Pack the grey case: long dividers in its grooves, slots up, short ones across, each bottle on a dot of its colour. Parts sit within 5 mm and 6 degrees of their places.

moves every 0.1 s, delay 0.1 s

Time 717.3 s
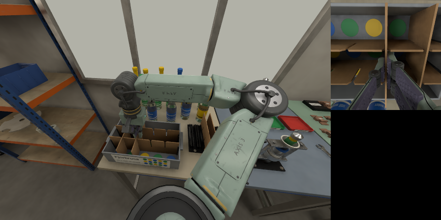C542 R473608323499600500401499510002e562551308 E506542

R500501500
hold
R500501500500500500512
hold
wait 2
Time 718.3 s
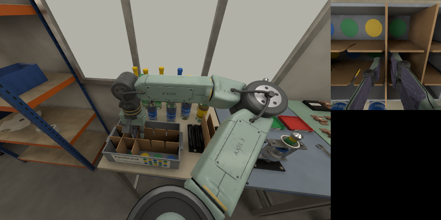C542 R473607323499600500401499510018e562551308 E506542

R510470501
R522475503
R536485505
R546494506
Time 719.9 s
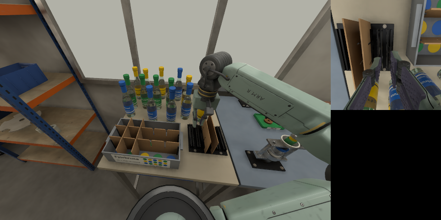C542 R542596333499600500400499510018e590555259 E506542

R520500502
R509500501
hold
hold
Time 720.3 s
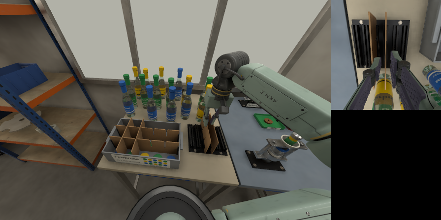C542 R552596334500600500400500510018e591557256 E506542

hold
hold
R500500501
R500503501
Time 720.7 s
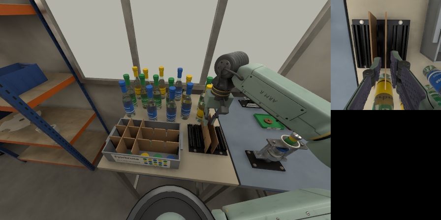C542 R551596334500600500400500510018e591557256 E506542

R500508500
R500516500
R500523500
R500524500
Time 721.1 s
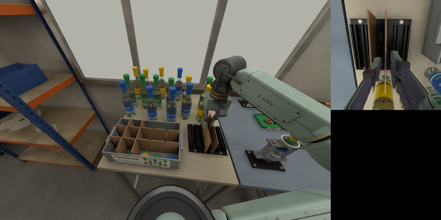C542 R552600334500600500400500510018e592559256 E506542

R500520500
R501512500
hold
R500501500
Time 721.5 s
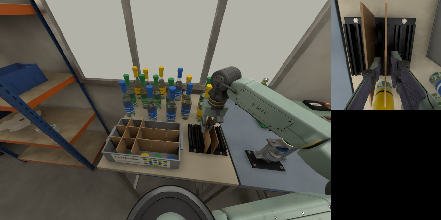C542 R552607334500600500400500510018e593563255 E506542

hold
R500500500500500500482
hold
hold
hold
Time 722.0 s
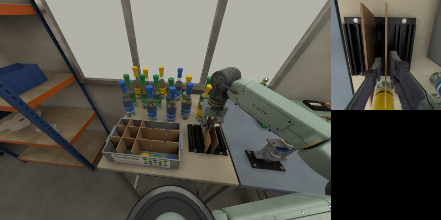C542 R552607334500600500400500510010e593563255 E506542

hold
hold
hold
hold
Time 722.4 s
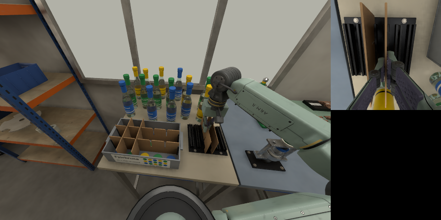C542 R552607334500600500400500510002e593563255 E506542

R500497500
R500491500
R500482500
R500471500
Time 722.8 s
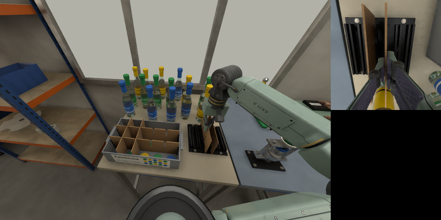C542 R552605334500600500400500510002e593563255 E506542

R500461500
R500454500
R499454500e491474504
R497462500
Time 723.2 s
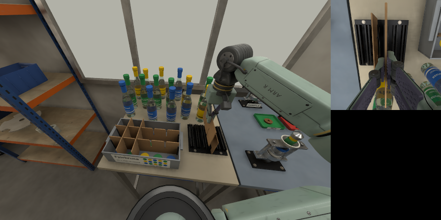C542 R552589334500600500400500510002e591556256 E506542

R490473499
R478487496499500500500
R465496494
R454499492498500500500
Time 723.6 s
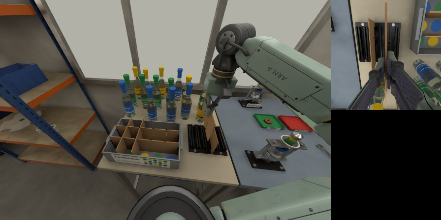C542 R545579333500600499400500510002e588549258 E506542

R449500491e489483515
R447500491498500501500e487481516
R446500491e487485521
R446500491498500501500e489496532
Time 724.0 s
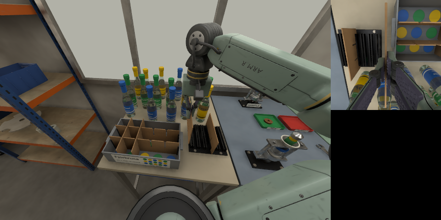C542 R525579329501600497400501510002e583542265 E506542

R445501490e488500537
R446501491498500501500e485503542
R449500491e482499539
R453501492499500501500e481502539
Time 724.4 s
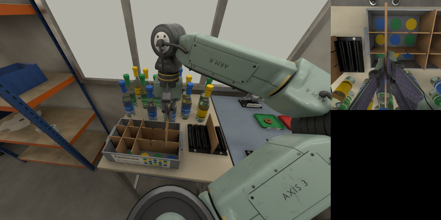C542 R502579325500600495400501510002e577540279 E506542

R462502493499500501500e483504533
R473503495
R486502498
R495501499
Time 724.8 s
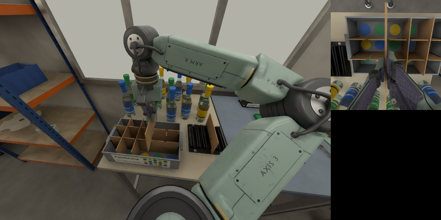C542 R489580322500600494400501510002e570540292 E506542

hold
hold
hold
R500504500
R500510499500501500500
